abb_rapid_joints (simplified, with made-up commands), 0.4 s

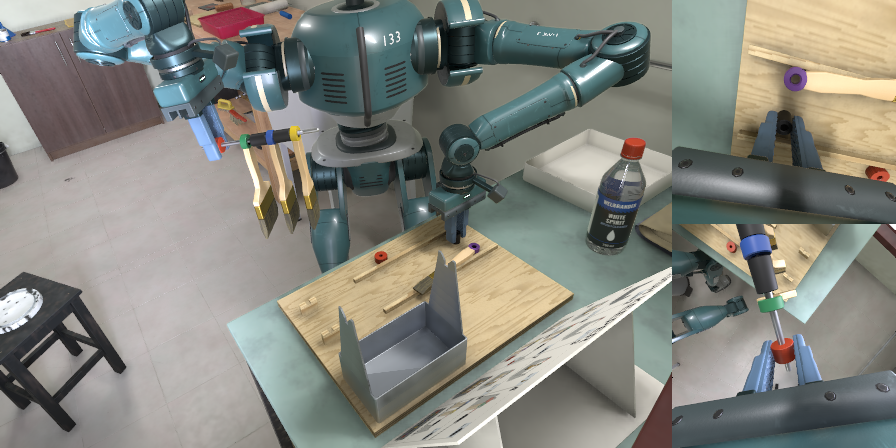R joints 138 55 -112 101 -57 95 -33, 417 -254 1115, 5 13 -99, 98 -21 2, 23. L joints 97 43 -119 129 -102 69 -62, 324 152 802, 1 1 -100, 51 -86 0, 18. Torso joints 332. Base. Camera 1069 -49 1433, -79 -5 -61, 4 99 -13
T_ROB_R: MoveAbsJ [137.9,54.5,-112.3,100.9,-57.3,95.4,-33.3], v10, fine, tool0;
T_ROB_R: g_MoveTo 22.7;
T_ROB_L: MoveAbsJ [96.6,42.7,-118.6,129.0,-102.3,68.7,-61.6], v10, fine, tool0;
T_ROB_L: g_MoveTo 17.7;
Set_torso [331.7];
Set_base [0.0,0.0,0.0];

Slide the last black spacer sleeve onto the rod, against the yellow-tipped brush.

T_ROB_R: MoveAbsJ [137.9,54.7,-112.2,100.9,-57.2,95.3,-33.3], v10, fine, tool0;
T_ROB_R: g_MoveTo 0.0;
T_ROB_L: MoveAbsJ [97.8,43.3,-117.5,129.5,-100.4,69.4,-62.3], v20, fine, tool0;
T_ROB_L: g_MoveTo 1.2;
Set_base [-0.1,-0.1,0.0];
